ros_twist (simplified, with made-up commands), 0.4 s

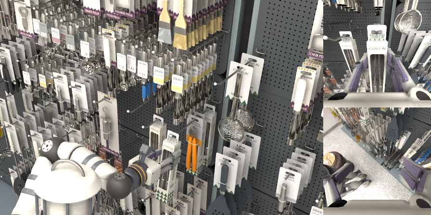R 330 -243 1130, 37 58 -73, 75 -65 -14, 120. L 492 67 1180, 99 8 -14, 8 -100 1, 42. Camera -358 -612 2050, 64 54 -54, 66 -75 3

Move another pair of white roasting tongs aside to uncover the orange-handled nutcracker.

right_twist: {linear: {x: 0.000, y: 0.000, z: 0.000}, angular: {x: 0.00, y: 0.00, z: 0.00}}
right_gripper: {position: 0.120}
left_twist: {linear: {x: -0.040, y: -0.002, z: 0.022}, angular: {x: 0.00, y: 0.06, z: 0.00}}
left_gripper: {position: 0.039}
